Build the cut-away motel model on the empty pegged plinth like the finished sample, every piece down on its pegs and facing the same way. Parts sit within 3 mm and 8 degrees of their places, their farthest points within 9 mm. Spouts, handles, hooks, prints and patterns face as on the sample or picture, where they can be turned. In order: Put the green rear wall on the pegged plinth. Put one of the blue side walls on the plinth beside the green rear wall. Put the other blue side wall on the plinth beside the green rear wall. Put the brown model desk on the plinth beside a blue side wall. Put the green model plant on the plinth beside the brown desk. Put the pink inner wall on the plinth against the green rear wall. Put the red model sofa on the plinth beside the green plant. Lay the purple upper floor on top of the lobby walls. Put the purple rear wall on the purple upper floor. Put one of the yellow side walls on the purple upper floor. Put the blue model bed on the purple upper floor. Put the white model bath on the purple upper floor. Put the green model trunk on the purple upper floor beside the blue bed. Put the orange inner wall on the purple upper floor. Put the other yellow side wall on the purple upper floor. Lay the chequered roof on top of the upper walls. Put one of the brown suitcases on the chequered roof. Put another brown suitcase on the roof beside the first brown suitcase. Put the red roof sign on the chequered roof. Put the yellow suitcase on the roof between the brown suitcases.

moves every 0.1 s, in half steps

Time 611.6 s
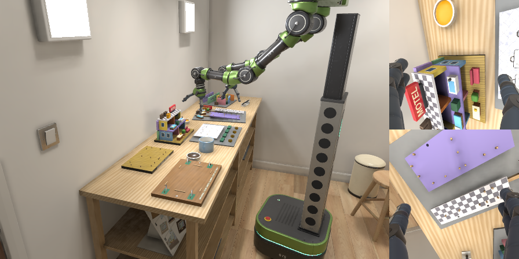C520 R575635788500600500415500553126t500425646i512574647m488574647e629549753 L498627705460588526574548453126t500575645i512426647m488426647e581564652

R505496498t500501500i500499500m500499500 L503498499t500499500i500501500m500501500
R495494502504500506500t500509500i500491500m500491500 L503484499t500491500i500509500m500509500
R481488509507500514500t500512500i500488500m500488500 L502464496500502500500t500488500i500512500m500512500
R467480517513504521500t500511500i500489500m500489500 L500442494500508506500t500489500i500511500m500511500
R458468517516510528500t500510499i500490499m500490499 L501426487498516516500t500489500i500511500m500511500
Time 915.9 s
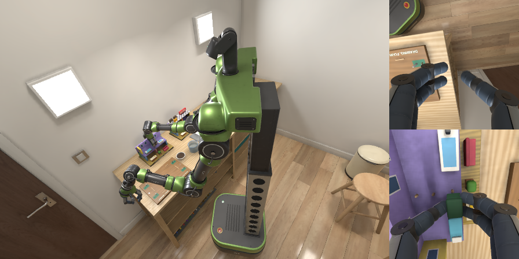C541 R371762516505600498575495434014t500485644i512516646m488515645e467700492 L371748383500600500417500444019t500519645i512483647m488483647e468715381

hold
hold
hold
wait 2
R504502502
R504506504
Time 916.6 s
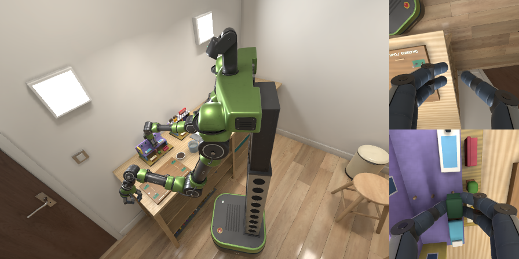C541 R371764517505600498575495434014t500485644i512516646m488515645e467700492 L371748383500600500417500444019t500519645i512483647m488483647e468715381

hold
R504504502
R504506500
R504510500
R504514500500498500500
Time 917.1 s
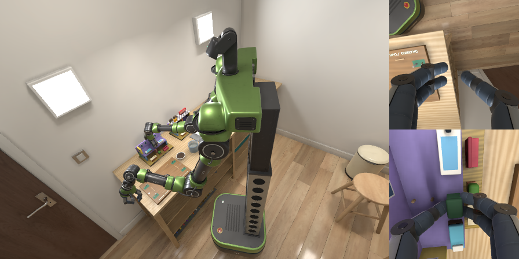C541 R371766517505600498575495434014t500485644i512516646m488515645e467700493 L371748383500600500417500444019t500519645i512483647m488483647e468715381

R504514500
R504514500
R506514498
hold
hold
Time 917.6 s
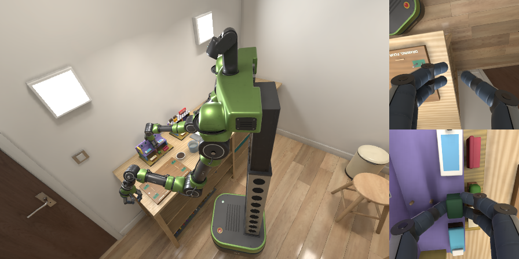C541 R371767517504600499576496435014t500485644i512516646m488515645e467700493 L371748383500600500417500444019t500519645i512483647m488483647e468715381

hold
R504506500t500510496i500491497m500490497
R504504500t500499500i500499500m500499500
R502502500t500498500i500501500m500501500
R502500500t500498500i500503500m500503500
Rt500497500i500504500m500504500
R502494500t500493500i500507500m500507500
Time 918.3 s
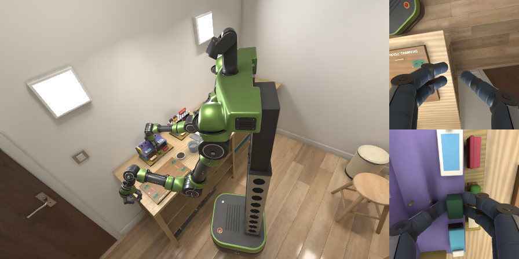C541 R371768517505600498576495435021t500481644i512520646m488519646e467700493 L371748383500600500417500444019t500519645i512483647m488483647e468715381

R502478500t500491501m500507500
R504458498t500492501i500505500
R506434488500504502500t500496501i500503501m500503501
R512422470500508502500
R520426442502518502500
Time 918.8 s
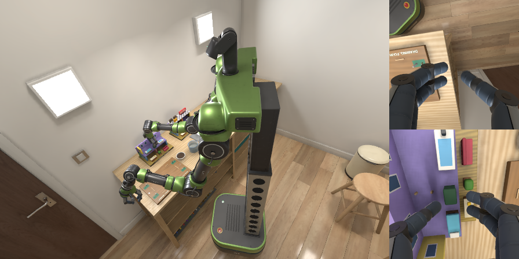C541 R372757514504600498574496433036t500472645i512526647m488526647e469701492 L371748383500600500417500444019t500519645i512483647m488483647e468715381

R530442416502526502500
R538464396502534502500
R542482388502536502500
R544498384502536502500
R544510388502534502500
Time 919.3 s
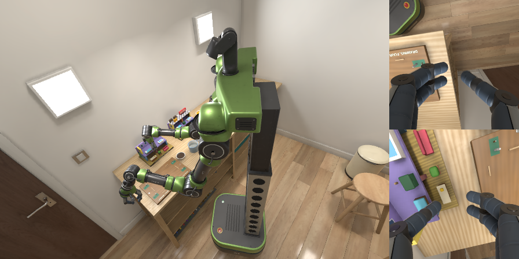C541 R379751492501600500556499417037t500472645i512526647m488526647e474706482 L371748383500600500417500444019t500519645i512483647m488483647e468715381

R542526400502532502500
R536538416500528502500
R528548442500518500500
R516544468500510500500
R508530486500504500500
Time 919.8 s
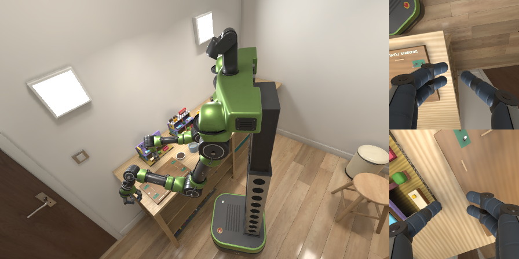C541 R385760478500600500542500409037t500472645i512526647m488526647e478708475 L371748383500600500417500444019t500519645i512483647m488483647e468715381

hold
R504504500
hold
hold
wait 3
R500500502
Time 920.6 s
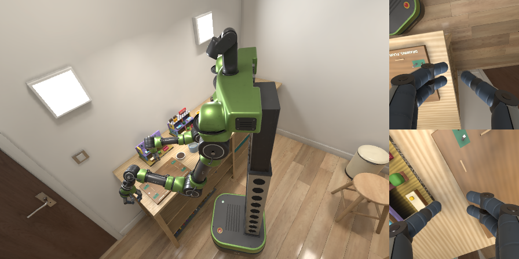C541 R385761478500600500542500409037t500472645i512526647m488526647e478708475 L371748383500600500417500444019t500519645i512483647m488483647e468715381

hold
hold
R502498502
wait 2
B499498499
B498493497
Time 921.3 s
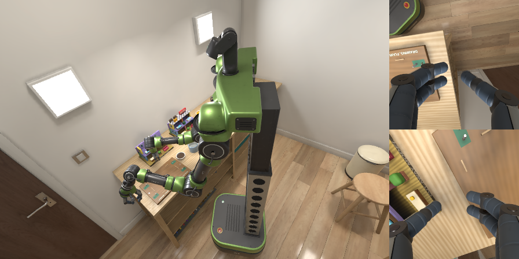C541 R385761478500600500542500409037t500472645i512526647m488526647e478708476 L371749383500600500417500444019t500519645i512483647m488483647e468715381

B495485493
B492476490
B489468486
B487461483
B485454479
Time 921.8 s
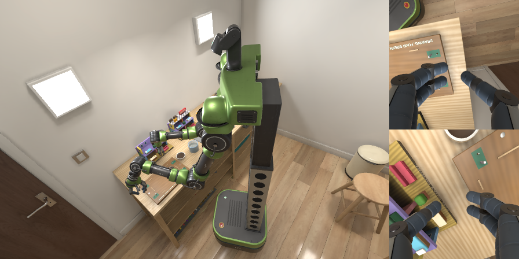C541 R394761496500600500538500408037t500472645i512526647m488526647e488708489 L377748402500600500415501447019t500519645i512483647m488483647e474715395

B482448477
B480443474
B479439472
B478435470
B476432470
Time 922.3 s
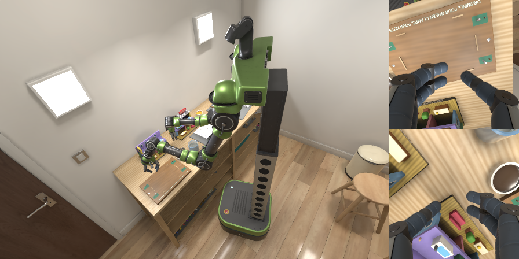C541 R418761535500600500529500404037t500472645i512526647m488526647e511708520 L392749443501600500411501455019t500519645i512483647m488483647e488715427

R504498502 B475430469
B475429468
B475429467
B475430468
B476432470
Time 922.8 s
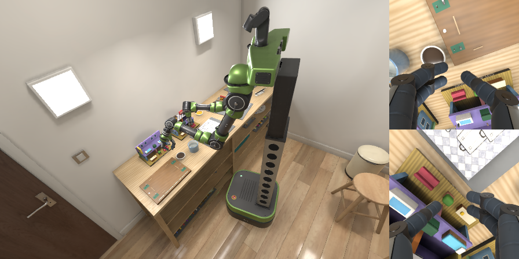C541 R453761580500600500518500402037t500472645i512526647m488526647e543708554 L416748491500600500406500466019t500519645i512483647m488483647e510715465

B478435471
B479439472
B481444474
B482450478
B485456481
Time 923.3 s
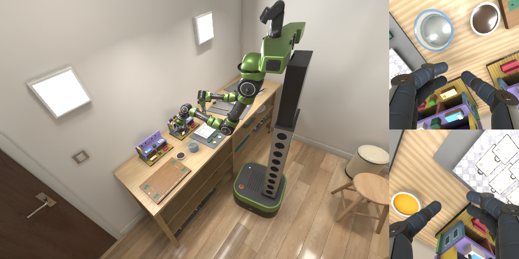C541 R486761614500600500509500400037t500472645i512526647m488526647e572708580 L441748530500600500403500475019t500519645i512483647m488483647e531715494

B487463483
B490470486
B493478490
B496486494
B498493497
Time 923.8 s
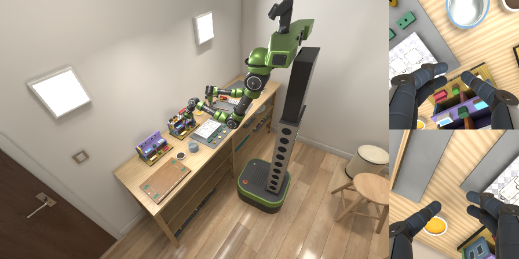C541 R502761629500600500504500400037t500472645i512526647m488526647e587708591 L454748547500600500402500479019t500519645i512483647m488483647e542715507

B500495498
B501489496
B502480492
B502471488
B502463484
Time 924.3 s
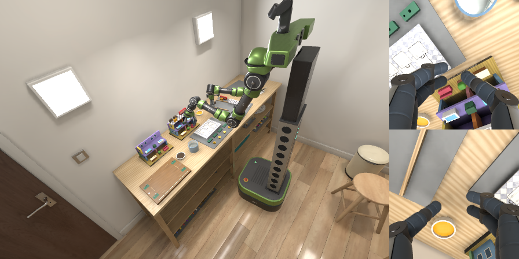C541 R507761636501600501502501400037t500472645i512526647m488526647e592708598 L457749555501600500402501481019t500519645i512483647m488483647e545715515

B502455481
B503449479
B504443477
B504438474
B504434472
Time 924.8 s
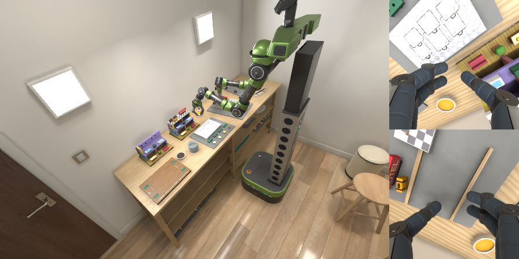C541 R531761668500600500494500400037t500472645i512526647m488526647e613708623 L475749591501600500401501489019t500519645i512483647m488483647e559715544

B504430470
B504427469
B504425469
B504425469
B504425469
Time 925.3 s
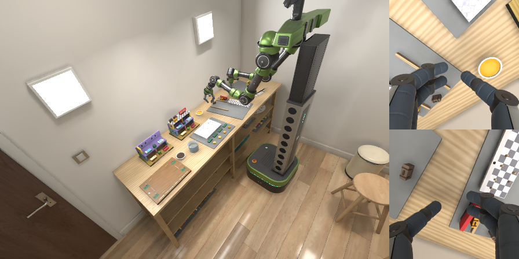C541 R568761709500600500484500401037t500472645i512526647m488526647e644708654 L504748639500600500400500500019t500519645i512483647m488483647e582715581

B503426469
B503429470
B504432471
B504436473
B504441476
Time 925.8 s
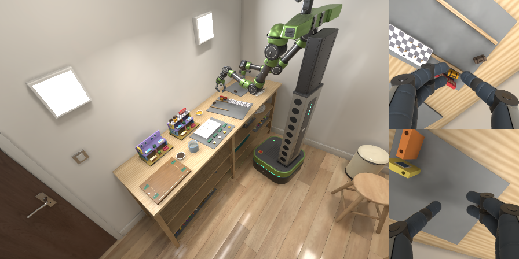C541 R608761744500600500473500404037t500472645i512526647m488526647e677708681 L536748681500600500401500510019t500519645i512483647m488483647e608715615

B503447478
B503454481
B502461483
B502469487
B502477490
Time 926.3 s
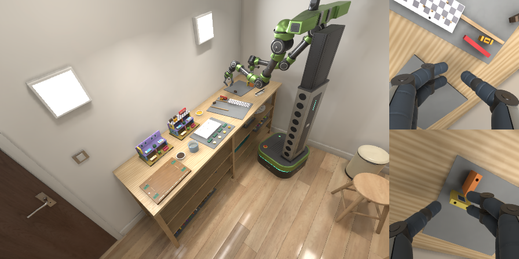C541 R635761764500600500467500406037t500472645i512526647m488526647e700708696 L559748705500600500401500517019t500519645i512483647m488483647e627715635

B501486494
hold
hold
hold
R498498492500506500500 B500499500
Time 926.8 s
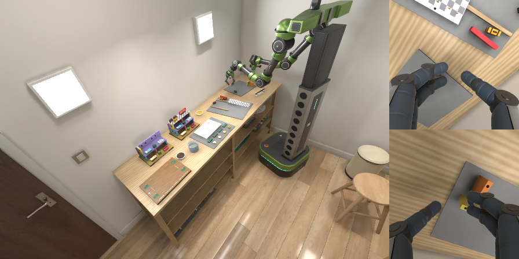C541 R639761766500600500466500406037t500472645i512526647m488526647e703708699 L562748708500600500402500518019t500519645i512483647m488483647e629715638

R498500488500514500500
R496500482500522500500
R490500474500530500500
R484498466500536500500
R480500460500540500500
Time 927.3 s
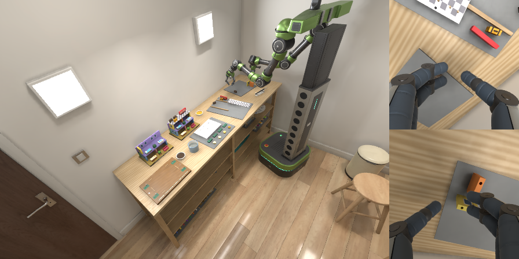C541 R637761762500600500451500413037t500472645i512526647m488526647e701707699 L563748709500600500402500518019t500519645i512483647m488483647e630715639

R480504458500540500500
R482508460500542500500
R484516462500540500500
R488524468500536500500
R492534476500524500500
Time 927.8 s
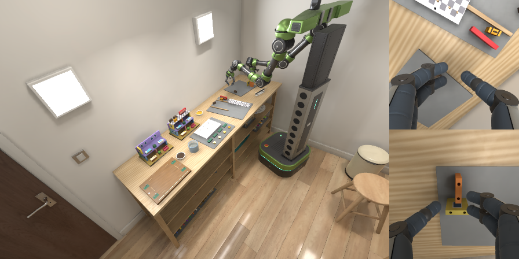C541 R633764754500600500428500431037t500472645i512526647m488526647e695704698 L562748709500600500402500518019t500519645i512483647m488483647e630715638

R496538484500514500500
R500528492
R502514498
hold
hold
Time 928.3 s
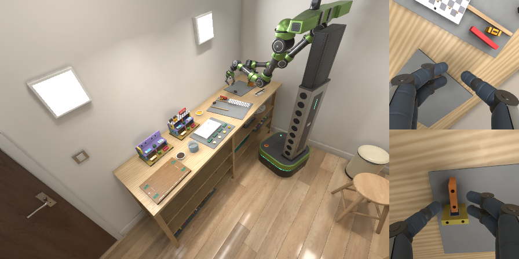C541 R632769752500600500424500435037t500472645i512526647m488526647e693702698 L562748709500600500402500518019t500519645i512483647m488483647e630715638

hold
R504508500t500504500i500495500m500495500
R504518502500502500500t500505500i500494500
R504532502i500494500m500495500
R504536500t500505500i500494500m500495500
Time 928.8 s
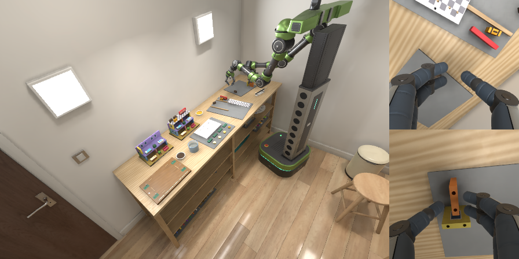C541 R632773753500600500423501436027t500477645i512520647m488521647e693702699 L562748709500600500402500518019t500519645i512483647m488483647e630715638

R504532498t500505500i500494500m500495500
R504522498t500505500i500494500m500495500
R502512498t500505500i500494500m500495500
Rt500505500i500494500m500495500
Rt500505500m500495500
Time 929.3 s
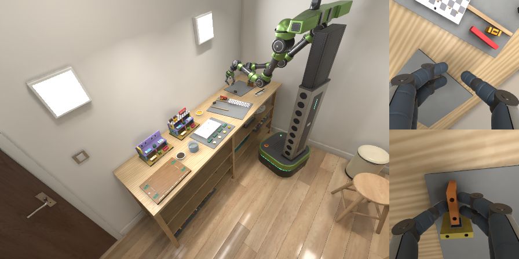C541 R632777753500600500423500436011t500485645i512512647m488514647e692701699 L562748709500600500402500518019t500519645i512483647m488483647e630715638

R502498500t500505500m500495500
Rt500504498i500495498m500496498
Rt500514493i500487494m500489495
R504488500t500519490i500483492m500485493 Lt500508500i500492500m500492500
R504468498t500517492m500486494 Li500491500m500491500
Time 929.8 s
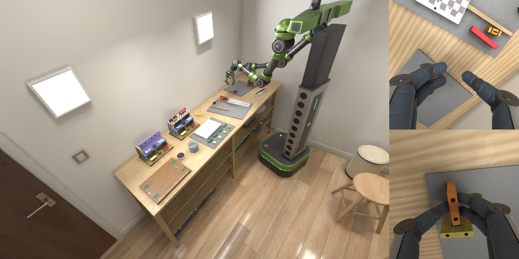C541 R632776753500600500423500436006t500488644i512511647m488512646e692701699 L562749709500600500402500518026t500522645i512479647m488479647e630715638

R508442498t500518491i500483492m500485493 Lt500507500
R514414500502502502500m500484493 L504498498
R526400500506506506500t500518491i500482492 L512498506500502500500i500499500
R540394502512510514500t500519490i500482491m500483492 L524498518500506500500
R554406500518514522500 L542496538500514500500
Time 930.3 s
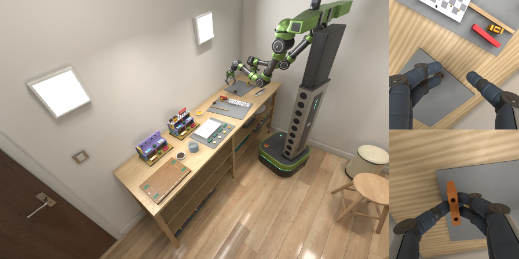C541 R635760753497600503422500438006t500488644i512510646m488511646e698706696 L564749710501600500402501519036t500527646i512474647m488474647e630715639

R564422500522516530500 L560496558500522500500
R574436500522518532500 L578498574500528500500
R586446502522520532500t500520490i500481491m500482492 L588498582500530500500
R598456502522526530500 L594498586500532500500
R612464500520530528500 L594498586502532500500
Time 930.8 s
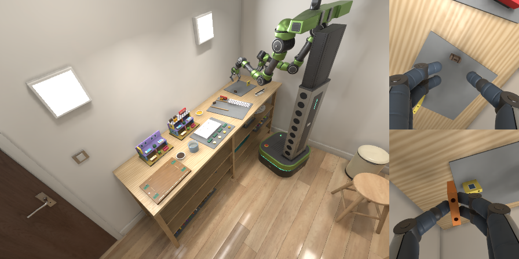C541 R653745754475594523414489450006t500488644i512510646m488511646e717717687 L581748726500600499408501539036t500527646i512474647m488474647e633714644

R622474498516534526500 L596500584502532500500
R630482498512536522500 L598498584502532500500
R632490496508538520500 L598500582502532500500
R634496494504538518500 L600504582500530500500
R630498492502538518500 L598510580500530500500
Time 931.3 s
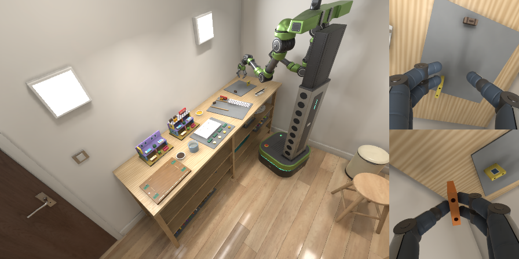C541 R680742754468587537406477473006t500488644i512510646m488511646e738722675 L601749744500600499420500559036t500527646i512474647m488474647e638711652

R622500490498536516500 L600518578500528498500
R604500490498532516500 L596528574502528498500
R580500492496526512500 L594544568502526498500
R552498494498518508500 L582558558502522500500
L564574544502518500500
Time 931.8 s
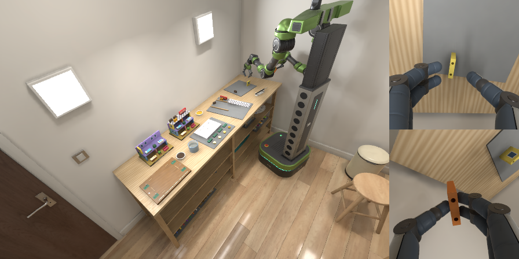C541 R698742753468585542406468493006t500488644i512510646m488511646e748722664 L621757759500600499432501574036t500527646i512474647m488474647e644707661

L542578528502512500500
L520570514
L508548504
L502526498
hold
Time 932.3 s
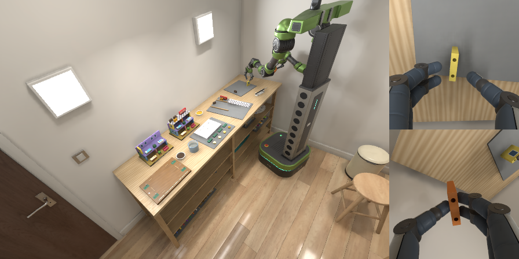C541 R699742753468585542406468493006t500488644i512510646m488511646e748722664 L625769763500600500435500576036t500527646i512474647m488474647e645705663

hold
hold
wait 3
R498500496t500519491m500482491 L498498496
hold
hold
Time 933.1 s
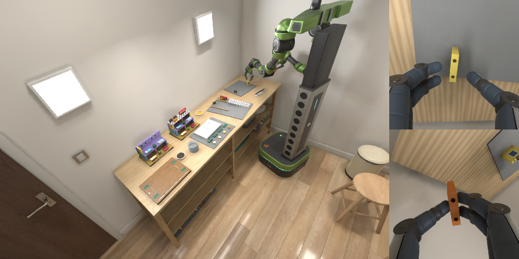C541 R698742753468585542406468493006t500488644i512510646m488511646e748722664 L625769762500600500435500576036t500527646i512474647m488474647e645705663

R500498496
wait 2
L500508496t500495500i500505500m500506500
L498518496
L498530496t500495500i500505500m500506500
L498536496t500495500i500505500m500506500
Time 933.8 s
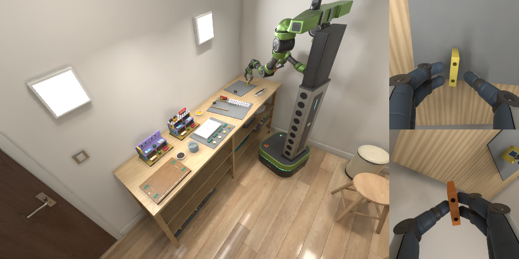C541 R699742752468585542406468493006t500488644i512510646m488511646e748722664 L624773762500600500435500576025t500522645i512479647m488480647e645705663

L500532498t500495500i500505500m500506500
L500522498t500495500i500505500m500506500
L500510498t500495500i500505500m500506500
Lt500495500i500505500m500506500
Lt500495500i500505500
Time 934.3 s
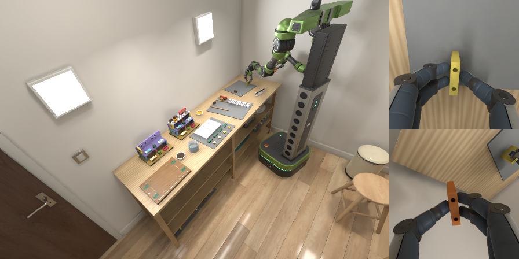C541 R699742752468585542406468493006t500488644i512510646m488511646e748722664 L624777762500600500435500576010t500515646i512486647m488488647e645705664

Lt500495498i500504498m500505498
Ri500480490 Lt500485493i500511495m500512494
Lt500477487i500517491m500519490
R494498506 L500488498t500481489i500515493m500516492
R484498520500496498500 L498468498t500480490i500516493m500518492
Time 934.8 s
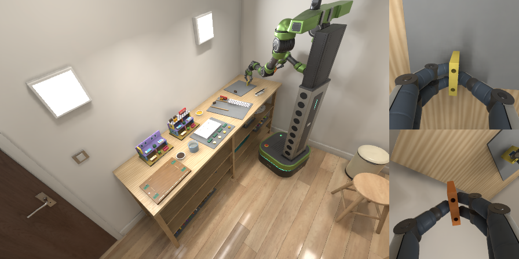C541 R698742753468585542406468493006t500488644i512510646m488511646e748722664 L624776762500600500435500576006t500512644i512488646m488489646e645705664

R472496540500494496500 L496442496500498500500t500479489i500518492m500520491
R460496560498492492500 L492416494500496500500t500477488i500520491m500522490
R452496572498490490500 L484396490500492500500t500477487m500522489
R448498578496490488500 L474384486498486498500
R452498570496490490500 L458386478498476498500t500477488
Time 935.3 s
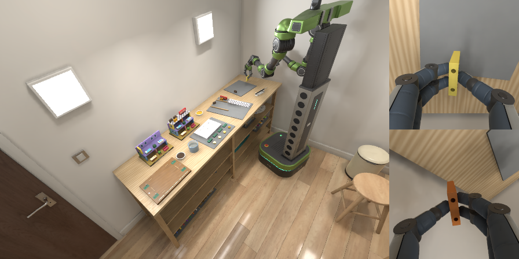C541 R689742767471588538404474488006t500488644i512510646m488511646e738722677 L621757761500600500431500572005t500511644i512488646m488489646e645706662

R462498556498492492500 L442398468498466500500
R474496538 L430420460500460500500
R486496518500498498500 L426442456500456500500
L424462454500456500500
L426476454498454502500
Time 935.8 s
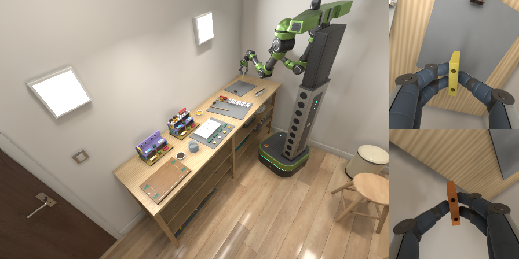C541 R685742773472589537404476485006t500488644i512510646m488511646e732720686 L608744754501600500415501552005t500511644i512488646m488489646e640706661

L426488454498454502500
L426494456498454502500
L426498456500456500500
L426498454500456500500
L428498452500456500500
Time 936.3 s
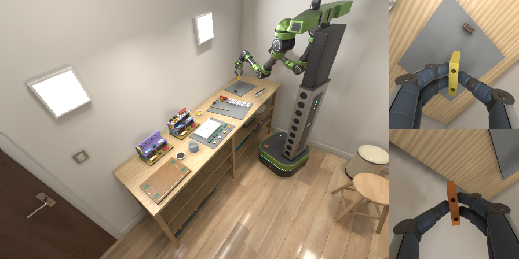C541 R685742773472589537404476485006t500488644i512510646m488511646e732720686 L591742744501600500402501518005t500511644i512488646m488489646e635706660

L428498452500454502500
L430498454500456502500
L436500456500458502500
L446500462498466500500
L458500468498472500500
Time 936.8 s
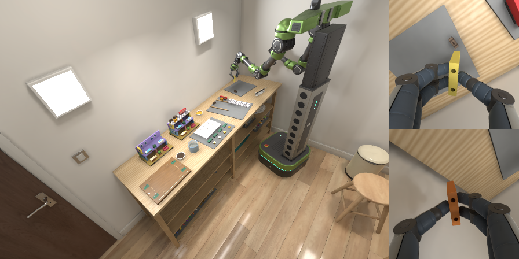C541 R685742773472589537404476485006t500488644i512510646m488511646e732720686 L577742735500600500401500488005t500511644i512488646m488489646e629705660

L472498480500482500500
L486498488
hold
Lt500478489
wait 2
L500498498
B500501500
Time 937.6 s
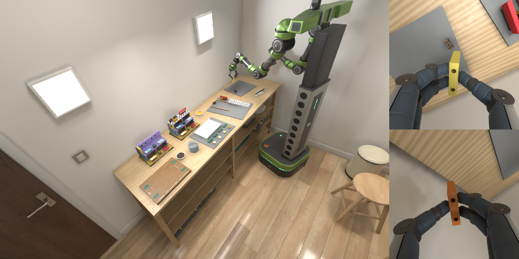C541 R685742773472589537404476485006t500488644i512510646m488511646e732720686 L574742733500600500402500482006t500512644i512488646m488489646e628704660

B500504501
B499510503
R500498496 B498517507
B498525510
B497532512
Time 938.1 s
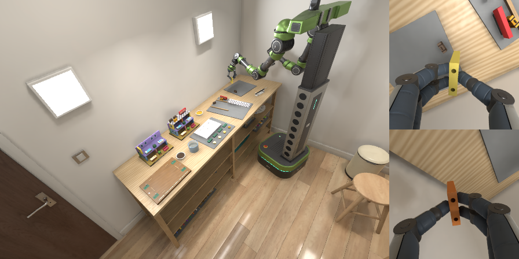C541 R678742769471589536404476484006t500488644i512510646m488511646e726720682 L568742728500600500402500480006t500512644i512488646m488489646e622704654

B497539514
B496546517
B495551519
B494556521
B494560522
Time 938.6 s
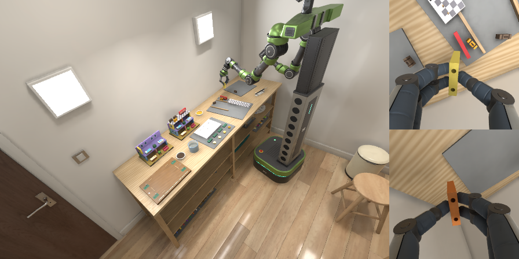C541 R650742752469589534405476478006t500488644i512510646m488511646e704720668 L543742703500600500403500474006t500512644i512488646m488489646e602704634

Rt500518492m500481491 Lt500479489 B494565524
B493569525
B493571527
B492573528
B492574528
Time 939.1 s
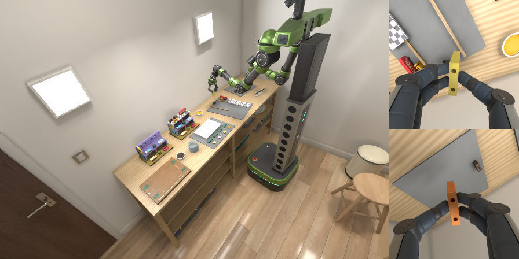C541 R611742723466589531408476469006t500487644i512510646m488511646e673720644 L509742665500600500406500466006t500512644i512488646m488489646e574704601

B492575528
Rt500518492m500483491 B493574528
B493573528
B493572527
B493569526
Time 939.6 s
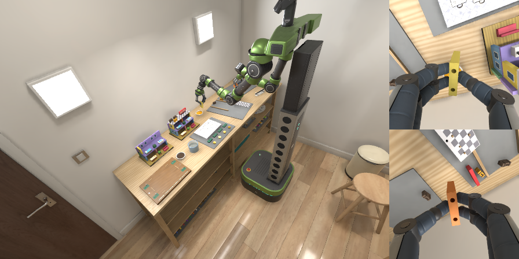C541 R573742688464589528411476460006t500487644i512510646m488511646e641720616 L476742620500600500410500457006t500512644i512488646m488489646e548704563

B493566524
B494562523
Lt500479490m500523488 B494557521
B495552520
B495546517
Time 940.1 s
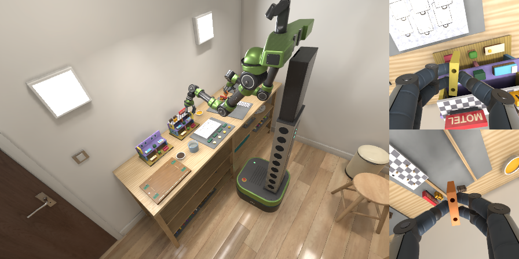C541 R544742657462589525415476453006t500487644i512510646m488511646e618720591 L453742581500600500414501449006t500512644i512488646m488490646e529704531

B497540515
B497533512
B498527510
Lt500479490i500518492m500521489 B498520507
B499512505
